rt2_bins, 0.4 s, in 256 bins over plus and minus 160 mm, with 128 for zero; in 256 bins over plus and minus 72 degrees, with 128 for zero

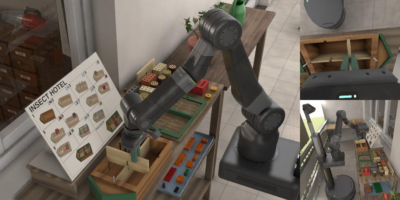R 428 311 965, 0 0 -100, 2 100 0, 7. Base. Camera -94 1282 1995, 35 -74 -58, -90 -43 0

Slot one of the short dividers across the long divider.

0 128 127 109 128 128 128 242 128 128 128
